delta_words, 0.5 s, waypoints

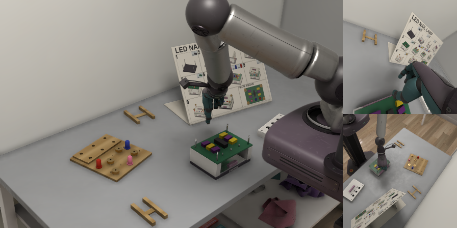R 147 756 1336, 2 100 4, -3 -4 100, 22, tips 15 21 125, 15 73 126, 6 43 74, -10 40 66, -21 40 59. Base. Camera 891, 2 49 87, 100 -3 0

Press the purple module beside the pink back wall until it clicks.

R left 23 near 24 tipnear 1 cw 32 tipleft 1 close 3t500502500i500499500m500500500r500500500l500500500 B500500500
